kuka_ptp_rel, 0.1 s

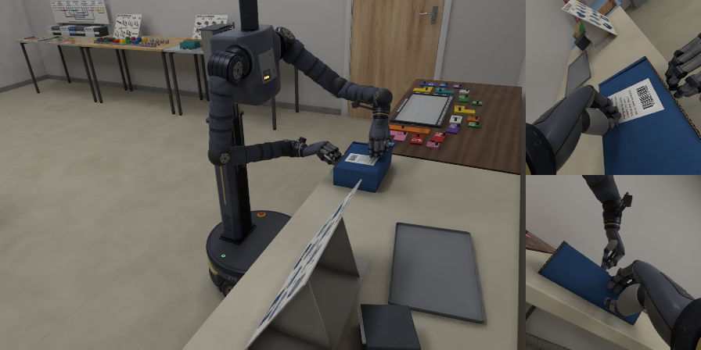R joints -7 12 -58 97 -97 -59 100, 415 -2 787, 82 0 -58, 58 0 82, 18, tips 15 30 124, 21 63 125, 4 63 125, -13 64 122, -28 66 109. L joints 47 18 -50 78 69 -70 -41, 557 16 834, 0 0 -100, -18 98 0, 0, tips 13 -44 123, 22 -52 126, 4 -52 125, -12 -51 121, -28 -53 109. Torso joints 699. Base. Camera 890 -1415 1543, -44 76 -48, 88 47 -6

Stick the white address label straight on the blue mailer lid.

R: PTP_REL {A1 0.02, A2 0.00, A3 0.00, A4 -0.09, A5 -0.02, A6 -0.01, A7 0.10}
R: GRIP(18.1)
L: PTP_REL {A1 -0.83, A2 0.89, A3 -0.29, A4 2.27, A5 -0.43, A6 0.13, A7 1.31}
L: GRIP(0.1)
